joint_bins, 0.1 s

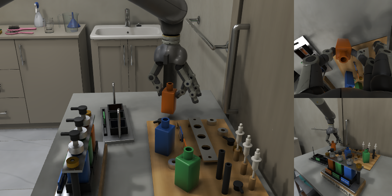R joints -39 57 1 63 -21 72 26, 606 447 104, 0 -1 -100, 99 -10 0, 38, tips 0 -31 175, 30 99 175, 0 30 177, -30 99 175. Torso joints 833. Camera 748 -539 537, -20 89 -42, 98 22 0

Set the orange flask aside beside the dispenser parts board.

128 130 128 127 128 127 129 40 128 128 128 128 128 128 128 128 128 128 128 128 128
